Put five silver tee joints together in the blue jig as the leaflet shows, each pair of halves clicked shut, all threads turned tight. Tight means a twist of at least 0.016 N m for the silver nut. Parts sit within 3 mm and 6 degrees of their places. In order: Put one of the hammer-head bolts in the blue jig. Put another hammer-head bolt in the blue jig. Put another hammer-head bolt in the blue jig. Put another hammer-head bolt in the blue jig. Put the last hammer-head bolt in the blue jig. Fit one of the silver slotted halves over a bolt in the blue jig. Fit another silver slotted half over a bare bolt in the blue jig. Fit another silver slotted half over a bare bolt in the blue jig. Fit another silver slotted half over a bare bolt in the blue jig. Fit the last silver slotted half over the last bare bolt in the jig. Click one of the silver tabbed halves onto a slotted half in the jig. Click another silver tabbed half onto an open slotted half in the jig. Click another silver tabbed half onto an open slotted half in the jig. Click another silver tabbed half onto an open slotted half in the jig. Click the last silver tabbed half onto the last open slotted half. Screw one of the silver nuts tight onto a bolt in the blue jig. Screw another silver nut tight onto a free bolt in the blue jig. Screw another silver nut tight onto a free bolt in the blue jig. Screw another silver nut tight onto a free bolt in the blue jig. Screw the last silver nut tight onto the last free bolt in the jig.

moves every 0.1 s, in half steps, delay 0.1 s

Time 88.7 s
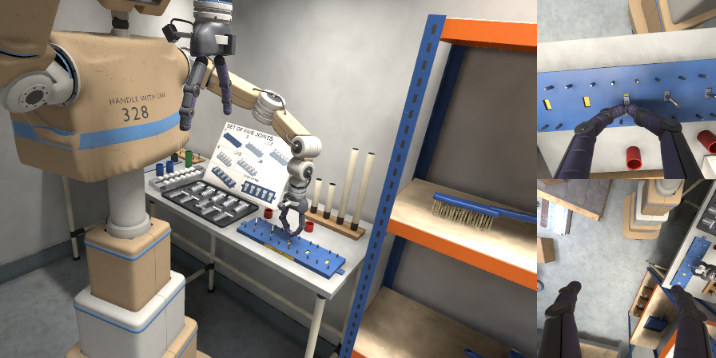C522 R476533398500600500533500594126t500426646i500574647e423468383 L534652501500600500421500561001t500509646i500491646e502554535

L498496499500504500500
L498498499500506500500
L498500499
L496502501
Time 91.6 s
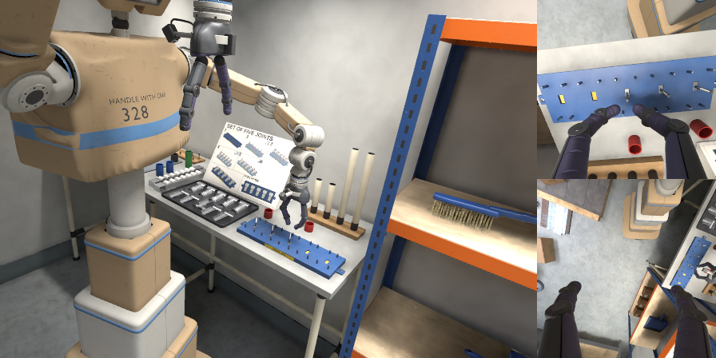C522 R476533398500600500533500594126t500426646i500574647e423468383 L534642501500600500423500563017t500517646i500483647e504549538

hold
hold
hold
B498502502
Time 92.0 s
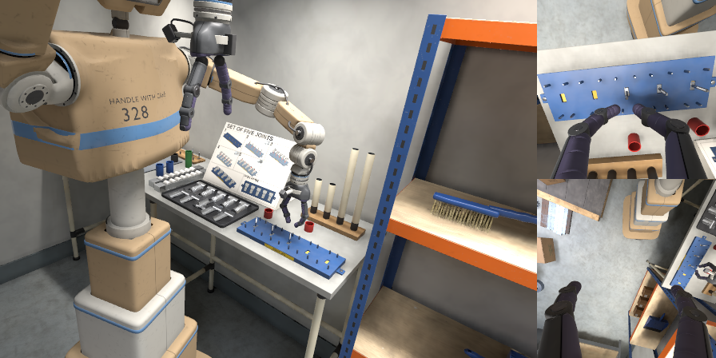C522 R476533398500600500533500594126t500426646i500574647e423468383 L534641501500600500423500563017t500517646i500483647e504549539

B492507507
B484513514
B475520522
B467526528
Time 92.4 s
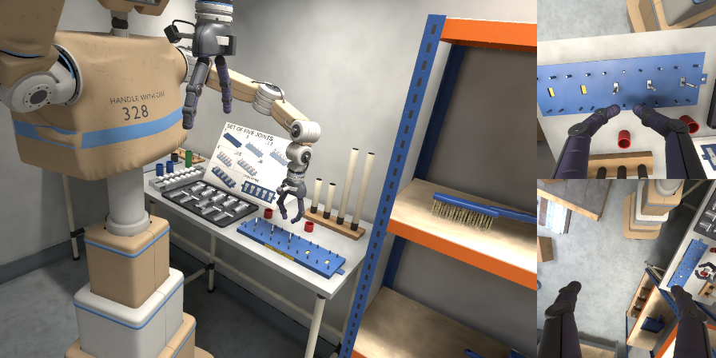C522 R475534407500600500529500596126t500426646i500574647e421468391 L528641512500600501420500560017t500517646i500483647e497549550

B461531533
B457533537
B456534538
L499498496 B455535538
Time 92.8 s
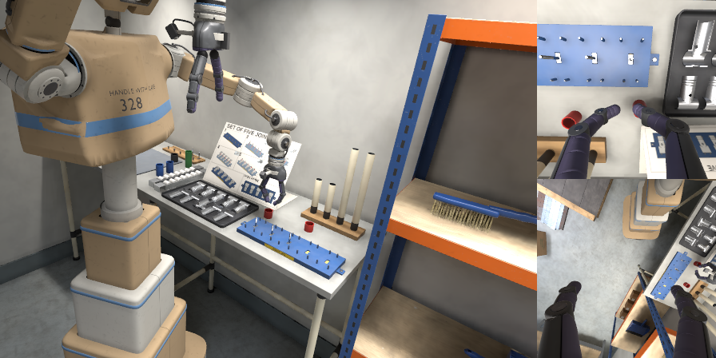C522 R468533435500600500519500598126t500426646i500574647e417468412 L510641545500600500414500551017t500517646i500483647e475549578

B459533536
B462530533
B467526528
B476520521
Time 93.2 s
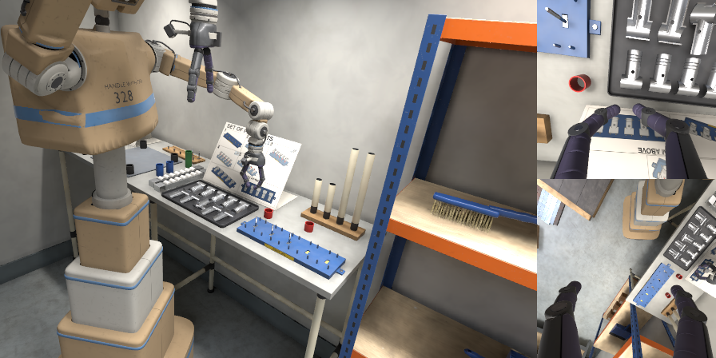C522 R460533459500600500509500600126t500426646i500574647e412468431 L491641572500600500410500543017t500517646i500483647e453549601

B484514514
B492506506
hold
hold
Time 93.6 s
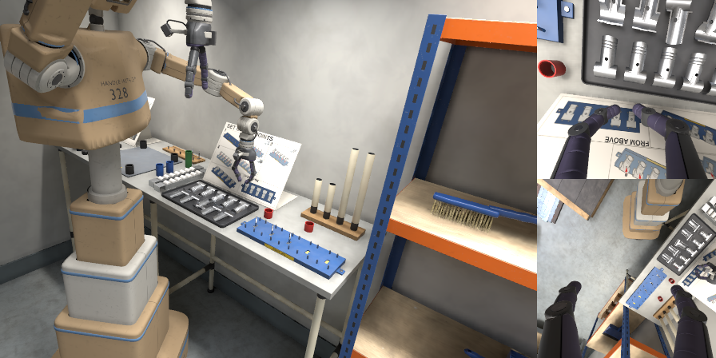C522 R458534465500600500507500600126t500426646i500574647e411468436 L486641579500600500409500540017t500517646i500483647e447549606

hold
hold
hold
hold
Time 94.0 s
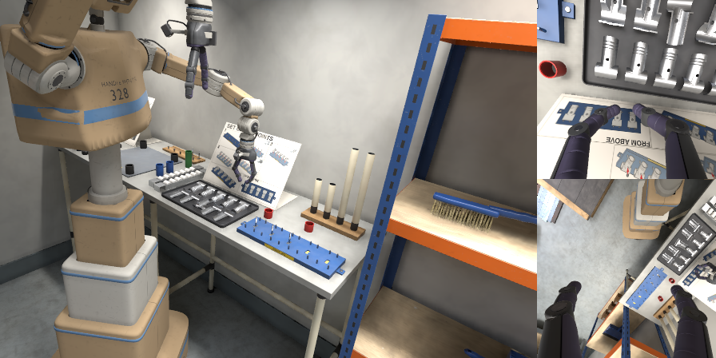C522 R458533465500600500507500600126t500426646i500574647e410468436 L486641579500600500409500540017t500517646i500483647e447549607

hold
hold
L483492516500502500500
L467490537500506500500
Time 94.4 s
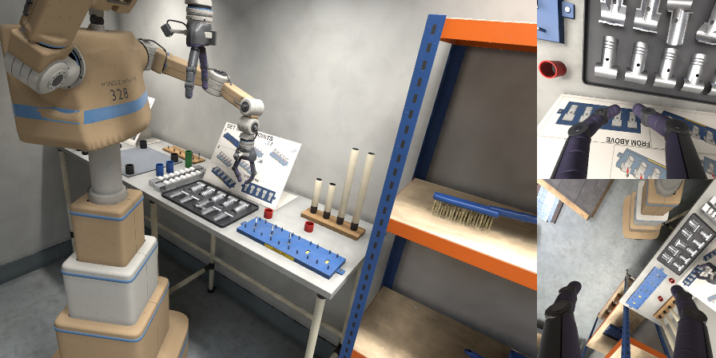C522 R458534464500600500507500600126t500426646i500574647e410468436 L485641580500600500409500541017t500517646i500483647e446549609

L452492555500508500500
L441494564500508500500
L431492570500510500500
L428490573499510502500
